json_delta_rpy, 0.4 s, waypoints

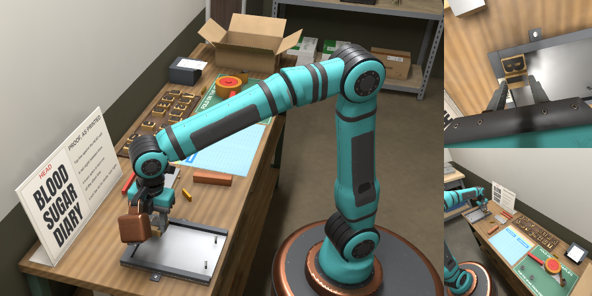R 689 105 48, 0 0 -100, -92 40 0, 44. Camera 662 1046 942, -13 -81 -57, -99 14 2

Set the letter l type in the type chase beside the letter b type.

{"arm": {"position": {"x": -1.6, "y": -2.5, "z": -10.0}, "grip": 0.30}}
